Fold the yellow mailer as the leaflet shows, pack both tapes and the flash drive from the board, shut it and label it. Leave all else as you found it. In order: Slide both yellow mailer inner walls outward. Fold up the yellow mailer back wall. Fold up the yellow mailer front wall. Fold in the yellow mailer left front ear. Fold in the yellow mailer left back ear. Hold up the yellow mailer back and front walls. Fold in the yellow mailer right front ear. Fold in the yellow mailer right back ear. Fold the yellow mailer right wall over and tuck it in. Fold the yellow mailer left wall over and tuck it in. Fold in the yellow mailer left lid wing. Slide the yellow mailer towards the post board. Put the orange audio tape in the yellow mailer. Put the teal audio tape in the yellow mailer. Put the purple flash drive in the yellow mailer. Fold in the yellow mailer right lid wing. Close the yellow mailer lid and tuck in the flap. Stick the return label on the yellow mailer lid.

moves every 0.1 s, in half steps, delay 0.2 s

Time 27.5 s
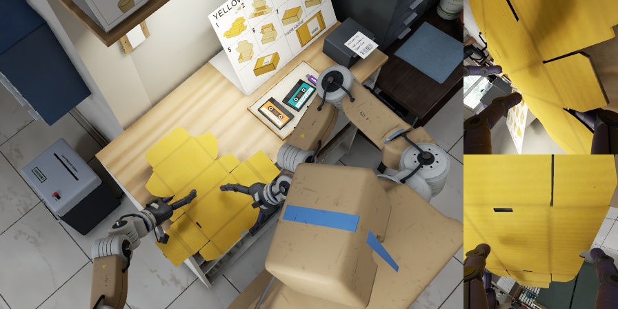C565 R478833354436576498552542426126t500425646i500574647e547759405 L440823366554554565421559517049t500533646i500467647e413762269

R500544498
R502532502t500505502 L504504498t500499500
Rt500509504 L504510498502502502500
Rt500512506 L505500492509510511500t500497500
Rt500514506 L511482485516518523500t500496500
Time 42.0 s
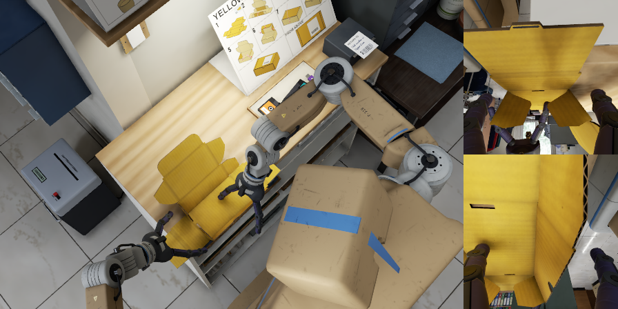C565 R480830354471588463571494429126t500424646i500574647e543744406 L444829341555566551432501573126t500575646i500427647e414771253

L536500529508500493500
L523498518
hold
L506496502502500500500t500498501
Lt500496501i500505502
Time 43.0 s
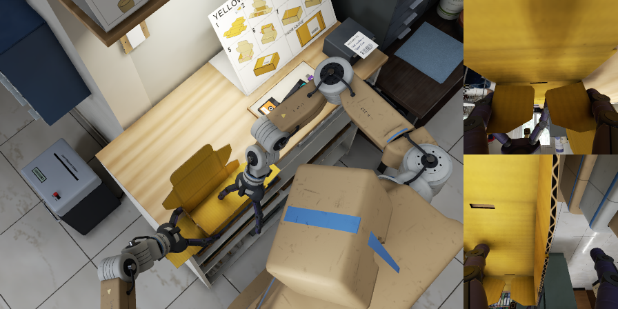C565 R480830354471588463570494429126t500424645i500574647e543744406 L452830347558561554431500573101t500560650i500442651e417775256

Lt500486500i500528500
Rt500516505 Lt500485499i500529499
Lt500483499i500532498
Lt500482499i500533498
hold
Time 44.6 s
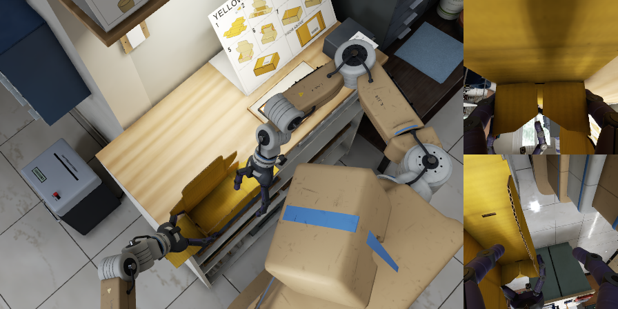C565 R488815360468585458546475415083t500446646i500546646e560739414 L452830348557561554431500573098t500558648i500443649e417775256

R536500523469554490500t500508500i500488500
R536502523467554490500t500508500i500488500
R534504522465552489500t500508500i500488500
R534508522463552489500t500511500i500488500
R527516516463548489500t500512500i500488500
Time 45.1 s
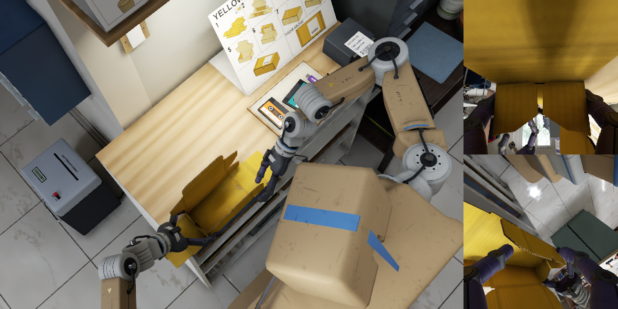C565 R497815366453576456498449414054t500458646i500529647e581745416 L452830348557561554431500573098t500558648i500443649e417775256

R523526512461548489500t500512500i500488500
R515534507461544491500t500512500i500495500
R508536503463540491500t500512500i500495500
R502536502475526494500t500512500
R498534500t500502499i500495499e492518497
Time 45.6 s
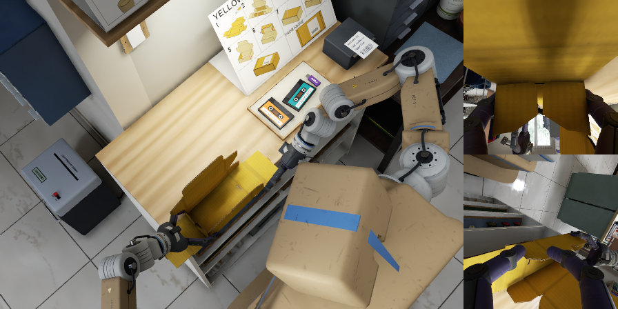C565 R502822370441566453461427444022t500476646i500515647e594754413 L452830348557561554431500573098t500558648i500443649e417775256

R488522505t500507497i500486495 Li500531499
R479508512t500502499i500498499
R467500521t500508498i500493497
R460498523t500511497i500489495
R453496516t500511496i500487494
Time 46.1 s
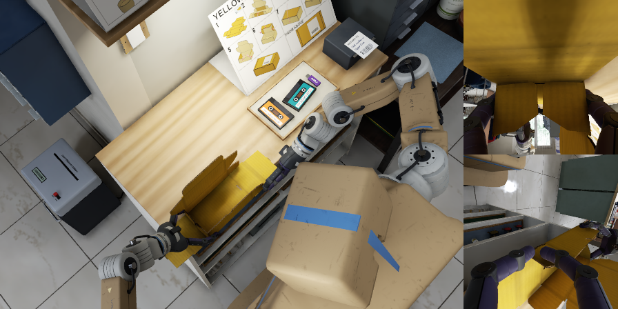C565 R499828372439564453456423453003t500486644i500506644e590756413 L452830348557561554431500573098t500558648i500443649e417775256

R448498502t500502500i500498500
R451496488t500497503i500509504
R462496475t500497502i500511504
R475498468i500512504
R483498465i500512503
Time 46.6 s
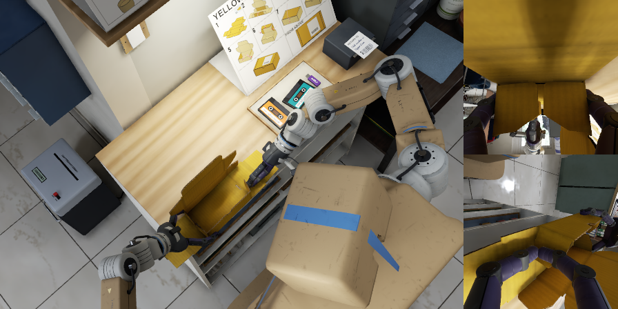C565 R487828374439564453456424453000t500489645i500504644e579758413 L451830347557562554431500572098t500559647i500444649e417775256

R492498469i500509502
R498498474
R503498484i500504501
R504498496i500502501
R520496525i500500501e516488505
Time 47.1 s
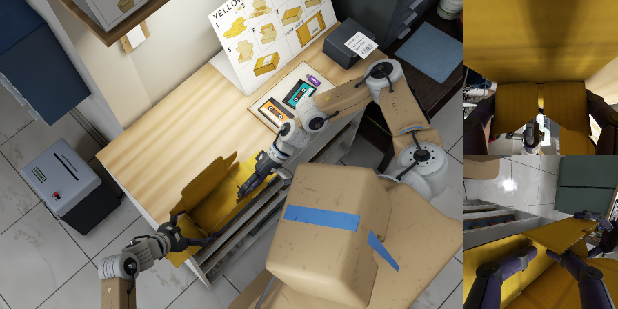C565 R483828367439564453456424453012t500487646i500516647e576760413 L452830347558561554432500573098t500558647i500443649e417775256

R543496559i500499500e541476509
R554498582i500497499e551474508
R553498588i500496499e544476505
R533498590i500496499
R509498592
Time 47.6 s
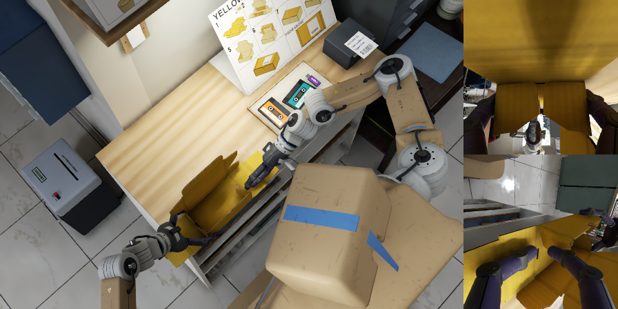C565 R491828379439564453456424453012t500487646i500516648e586755414 L452830348557561554432500573098t500558647i500443649e417775256

R476498584
R447496568
R428496528
R424498480 Lt500480501i500529499
R453498457
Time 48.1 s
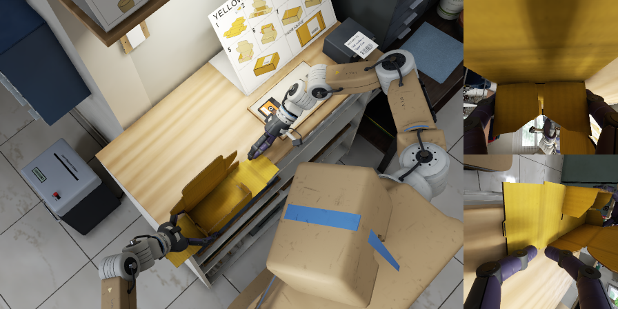C565 R487828400439564453456423453008t500487646i500513647e576754414 L452830348557562554431500573098t500558647i500443649e417775256

R489496459
R517496459
R527498456
R516498449
R502498446e498506498
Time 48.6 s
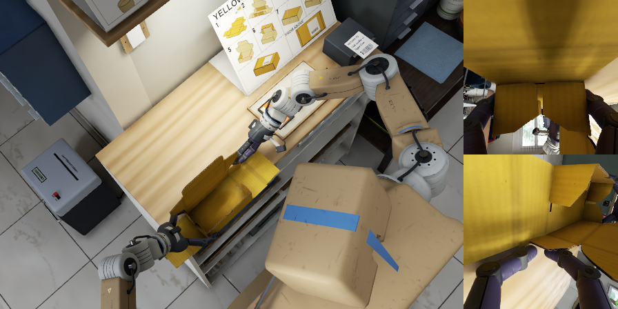C565 R481828390439564453456424453008t500487646i500512647e575756414 L452830347558561554432500573098t500557648i500442648e417775256

R486498451e482504497
R475496460
R470498472i500503501
R466498480
R471498492i500506502
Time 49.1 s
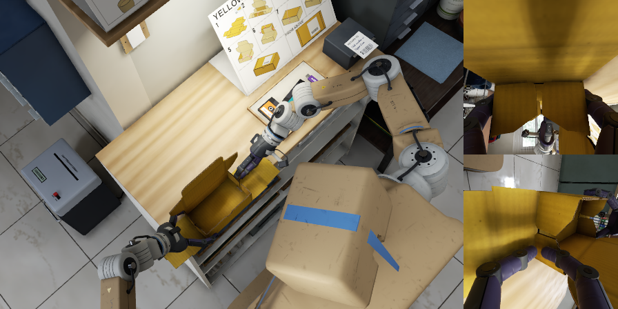C565 R479828379439564453456424453004t500487646i500508645e572758413 L451830347557562554432500573098t500557648i500442648e417775256

R478496498i500506502
R488496499
R498496500i500504501
R529496516
R565496535
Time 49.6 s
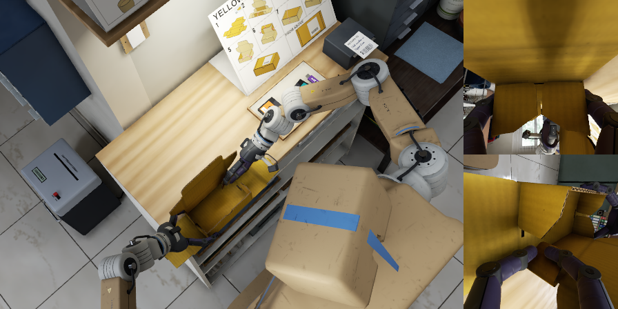C565 R473828378439564453456424453009t500487646i500513647e567758412 L452830348557561554431500573098t500557648i500442648e417775256

R579496540i500501500
R575494530i500499500
R564494521i500497499
R562494519
R541494511
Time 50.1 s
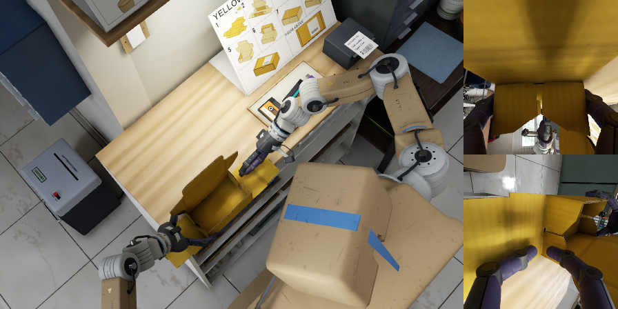C565 R488827385439564454456424453011t500487646i500515647e583756414 L452830348557561554431500573098t500557648i500442648e417775256

R520496504i500499500
hold
hold
hold
L502496498
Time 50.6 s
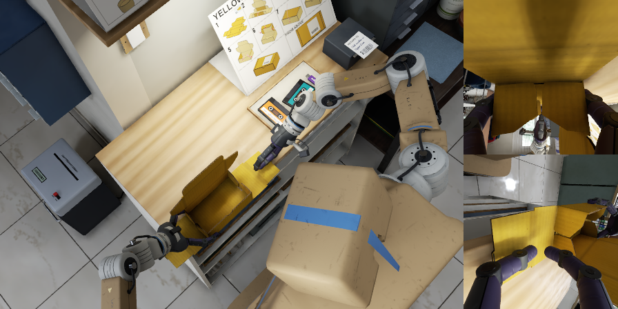C565 R495827388439564453456424453008t500487646i500512647e588755414 L452830348557561554432500573098t500557648i500442648e417775256

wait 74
R531490480504504506500t500492500i500507500e536492497
R561486459511508511500i500508500e579490488
R580488446513510513500e595494479
R574500448513508513500t500497500e582502474
R549532462513508513500e548518478
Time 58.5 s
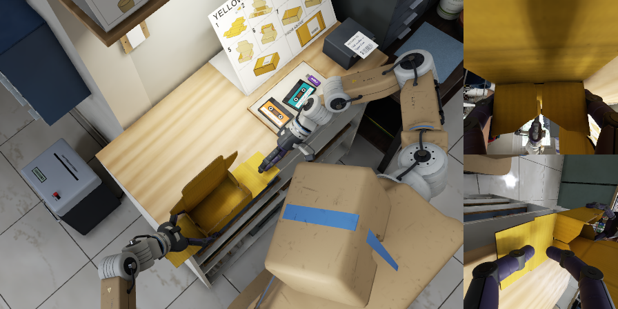C565 R503825383434563459458424451020t500481646i500518647e601753412 L452830348557561554432500573098t500557648i500442648e417775256

R525558480511508513500
R493548513507504510500
R469516538
R468488532
R485472513500502498500t500498500i500502500
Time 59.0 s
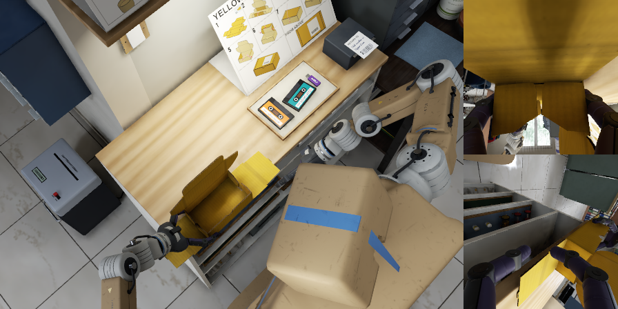C565 R509834380426560468462425446024t500479646i500520647e605758409 L452830348557562554431500573098t500557648i500442648e417775256

R490450503489514491500
R480434504479526482500t500496500i500504500
R462424507470536474500
R449426510470540470500t500496500i500504500
R435432511471544466500e416462528
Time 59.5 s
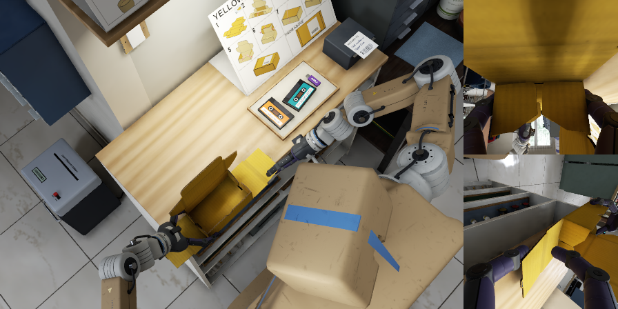C565 R504823384428563471450424460030t500476646i500523647e603753411 L452830348557561554431500573098t500557648i500442648e417775256

R427440512475544468500t500497500i500504500e398456528
R423450514482532477500e403466519
R429462513491514493500t500498500i500504500e422484508
R444468496498496504500t500499500e444490502
R456470473505482510500t500498500i500503500
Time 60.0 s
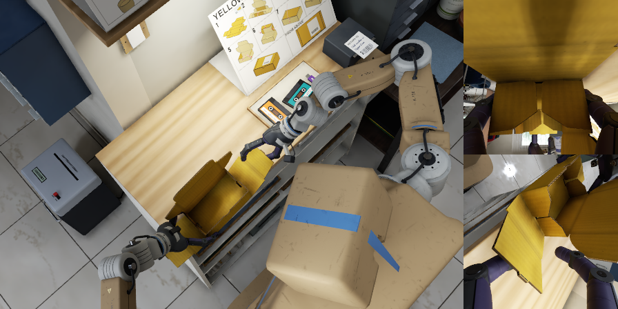C565 R486809387436574479425434496041t500469646i500527647e582745416 L452829348557561555431500573098t500557648i500442648e417775256

R468474446513462517500i500505500
R474482428520446525500t500501500i500502501
R487496433520444527500t500509498i500488497
R494508444518450527500t500508498i500489498 Lt500483501i500529500
R493522454513464519500i500491498
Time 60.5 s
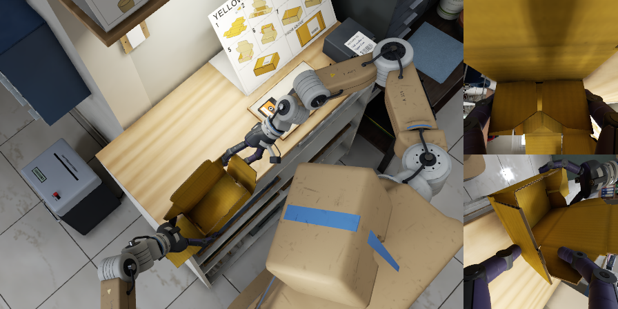C565 R477803377434567467440426470046t500467646i500530647e575745416 L451829348558561554431500573099t500557648i500442648e417775256

R485530459509476509500t500505500i500496500
R477536462t500506500i500497500
R475536468
R484528475
R495510484494500504500 Lt500485501i500529501
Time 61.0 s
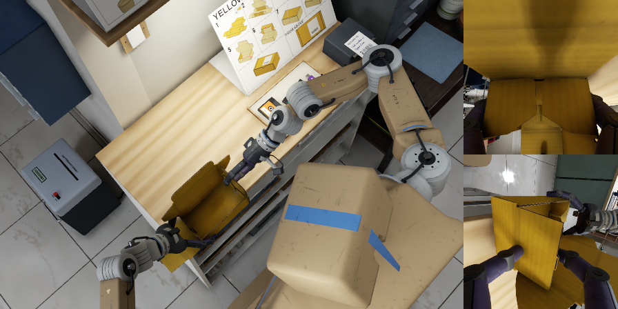C565 R474810369437565458456425450032t500469645i500518645e570751415 L450830346557562553432500573099t500557648i500441647e416774255

R516478503493500511500t500505501i500503501 Lt500486501i500528501
R540448527490500521500t500501501i500509501 Lt500487501i500527502
R571452559486504531500t500499501i500512502e624498501 Li500526502
R592482581487506535500i500511501e641506487 Li500525502
R601512589487506537500 Lt500484501i500526501
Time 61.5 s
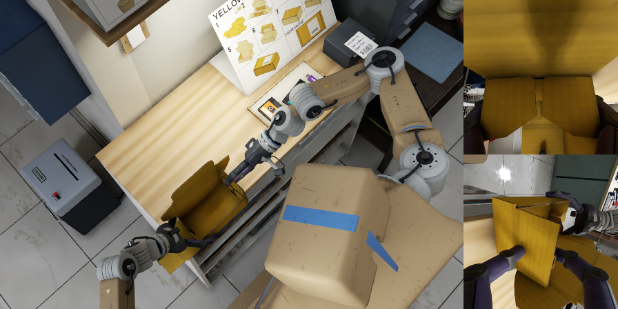C565 R478805372431558456463420453032t500473646i500521645e584750415 L451830347558561554432500573099t500558647i500442648e417775256

R593534583485504535500 Lt500482501i500529500
R569562563484502533500i500501500 Lt500477500i500535497
R536582531486502529500 Lt500475499i500536497
R500574496491502519500 Li500535497
R473556468 Lt500477499i500533498
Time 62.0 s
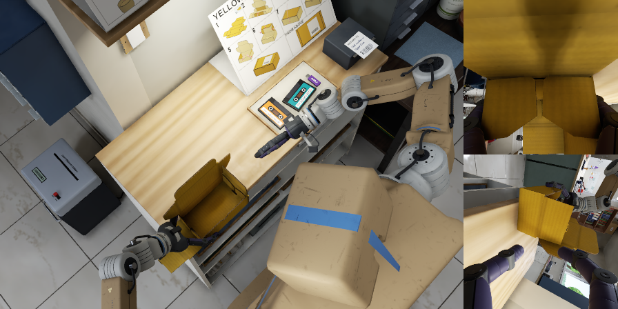C565 R498813391417529453487407464044t500470646i500530646e603759409 L452830348557562554431500573098t500558647i500443648e417775256

R452528451498500500500 Lt500480500i500531499
R448514444498500494500 Lt500482501i500528500
R452502451499498490500i500491500 Lt500484501i500525500
R468488468499494486500i500492500e465486513 Lt500489501i500518501
R472478476502492478500i500492500 Lt500496501i500506501
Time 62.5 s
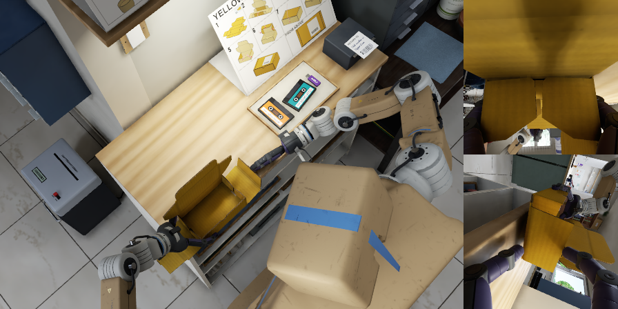C565 R490823382415523452492405469048t500470646i500535646e594768408 L451830347557562554431500573099t500558647i500442647e417775256

R470472474508492467500t500504499i500493499 Lt500501500i500499500
R468476470515494459500t500507499i500488498 Lt500503500i500497500
R472484472521496458500i500486497 Lt500504500i500495500
R483490481516498471500t500507499i500483497 Lt500506500i500494500
Rt500507499i500481496 Lt500506500i500494500
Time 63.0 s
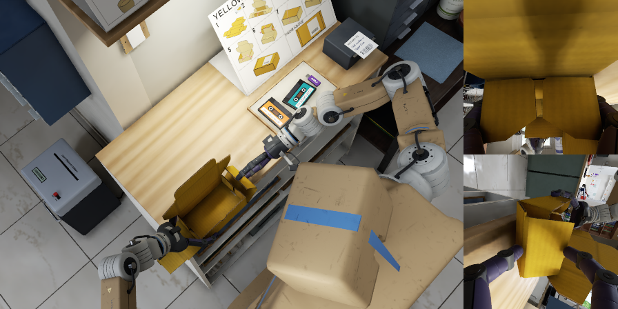C565 R482818376427546450471412461052t500470646i500538648e583758413 L452830348557561554431500573105t500561646i500439647e417775256

Rt500508499i500479496 Lt500504499
Rt500509498i500478495 Li500497500
Rt500510498i500476495 Lt500496500i500501500
Rt500511497i500475494 Lt500491501i500509502
Rt500512497i500474493 Lt500490502i500512503
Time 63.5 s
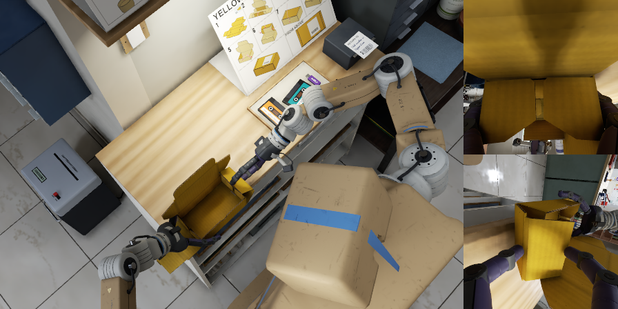C565 R481817375431555452464417457052t500470646i500539647e581756414 L452830348558561554432500573119t500568645i500431647e417775256

Ri500472493
Rt500513497i500471492
hold
Rt500515496i500469491 Li500503500
Rt500516496i500468491 Lt500497500
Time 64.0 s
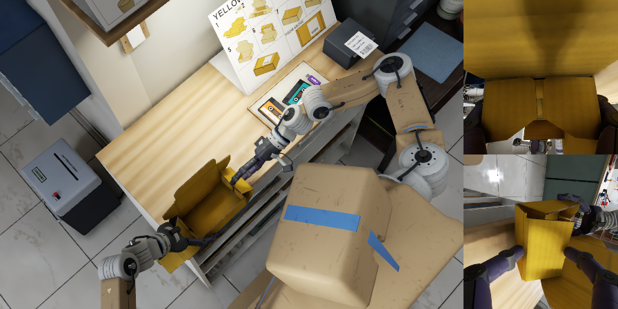C565 R481818375432555452464417456051t500471645i500538647e581756414 L451830347558561554431500573103t500560647i500440649e417775256

Rt500517496i500467490
Rt500517495i500465489 Lt500494500i500505500
Rt500518495
Ri500466490 Lt500493500i500506500
Rt500517495i500467490
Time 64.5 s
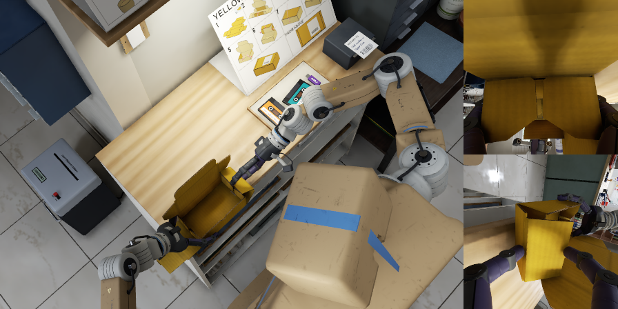C565 R481818375432555452464417456050t500471645i500537647e581756414 L451830348557561554431500573101t500559646i500441648e417775256

Rt500516496i500468491
Ri500469491
R500498498502502496500t500515496i500470491
R496498494512502477500
R491498491525500460500t500517495i500466489
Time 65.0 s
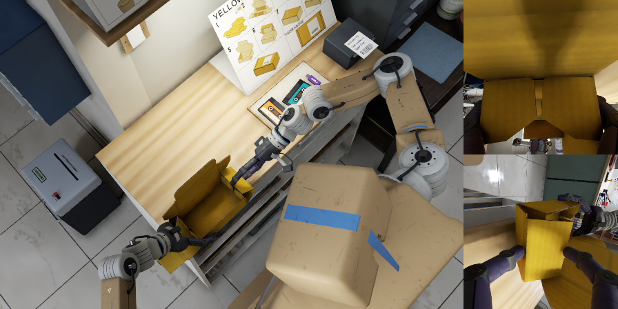C565 R481818375432556452463418456049t500471645i500537647e581756414 L452830348557561554431500573101t500558646i500441647e417775256

R489502489531502458500t500518495i500465489
R491512491531504462500t500520494i500463487
R493518492529504464500t500521494i500462487e402458483
R493520492529504466500i500463486e398456474
R496520494530504468500t500520494
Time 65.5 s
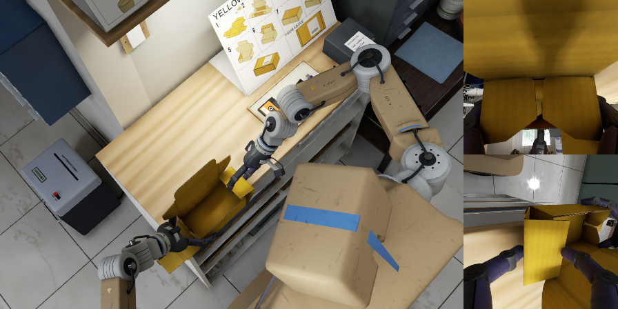C565 R480821373455584470441447440043t500473645i500533647e560745413 L452830348557561554432500573101t500558646i500441647e417775256

R498528498530504468500t500521493i500467488
R500540500528504468500
R502552500529504466500i500467493
R504558502531504464500i500468496
R500498502496500502500 L500500502500500500500
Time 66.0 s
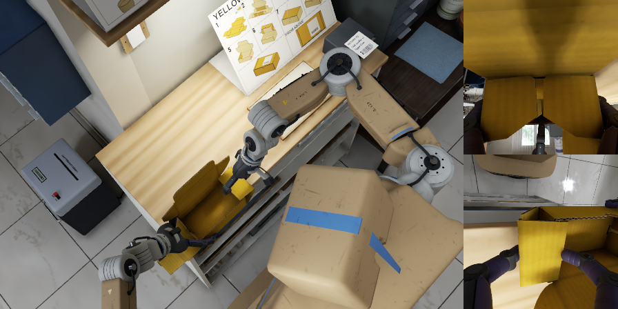C565 R478822372472596489432473432046t500471646i500534637e541736405 L452830347558561554431500573101t500559646i500442647e417775256

Ri500470503
Ri500470497
hold
L504496496
L504496498
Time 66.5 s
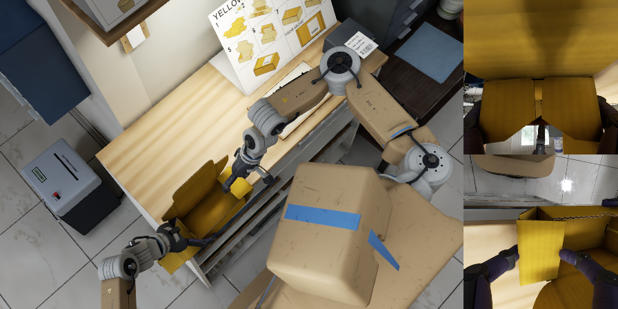C565 R478821373469594485433467433045t500470646i500531643e544737407 L451831348558561555431500572101t500559646i500441647e417775256

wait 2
Lt500496501i500504501
Lt500499500i500501500
Lt500502500i500498500
Lt500504500i500496500
Lt500506500i500494500
Lt500506500i500493500
Lt500505500i500494499
Li500496499
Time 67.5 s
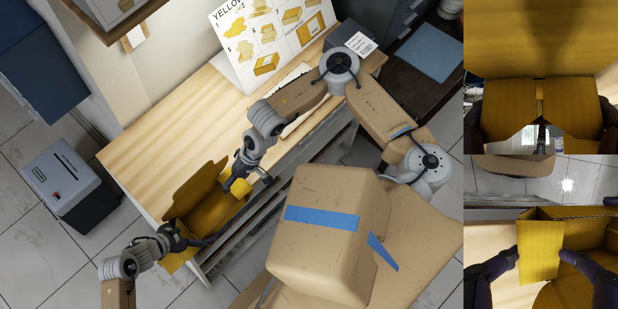C565 R478821372469594486433468433045t500470646i500531643e544737407 L451831347558561554431501573112t500565646i500436647e417775256

hold
Lt500499501i500499500
L502496498t500498501
L500494494i500500501
L495494488t500494501i500508502
L489494483500498502500t500492502i500512503
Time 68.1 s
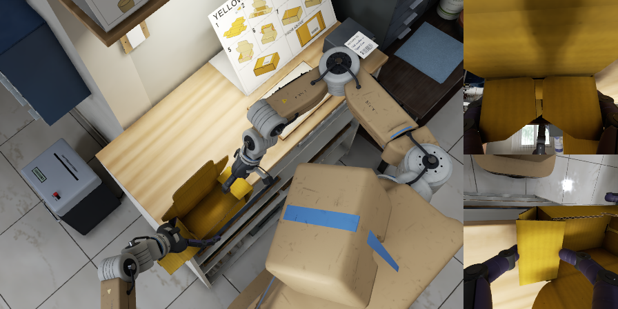C565 R478821372469594486433468433045t500470646i500531642e544737407 L451830347558561554431501572121t500569646i500430646e417775256

L484496479500496504500t500493501
L485496481t500495501i500508502
L489498485i500505501
Ri500469492 Lt500497500i500504500
L498498496t500496500i500504500
